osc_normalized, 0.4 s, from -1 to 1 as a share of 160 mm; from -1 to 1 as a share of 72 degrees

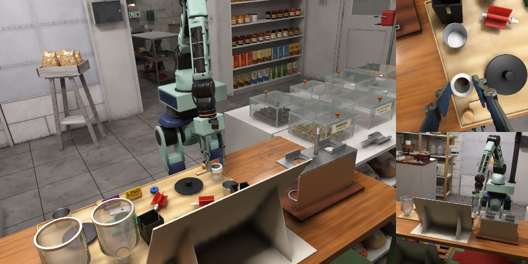R 442 -142 75, 17 -1 -98, -2 -100 0, 48. Base. Camera 1284 -668 647, -80 44 -41, 51 86 -8

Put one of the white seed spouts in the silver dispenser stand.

[0.000, 0.000, 0.000, 0.000, 0.000, 0.000, 0.45, 0.000, 0.000, 0.000]
